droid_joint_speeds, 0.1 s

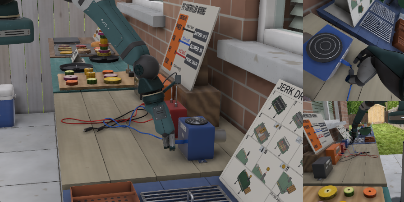R joints 72 82 53 28 51, 306 -639 37, 41 26 -88, -39 -82 -42, 13, tips 18 27 106, 18 68 108, 6 43 74. Torso joints 788. Base. Camera -506 -1611 514, 59 77 -26, 80 -60 1

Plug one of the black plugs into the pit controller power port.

[0.12, -0.67, 1.06, -0.58, -0.57, 0.87, 0.000, 0.000, 0.000, 0.000, 0.000, 0.000, 0.000, 0.000, 0.000, -0.001, -0.001, 0.000, -0.01]
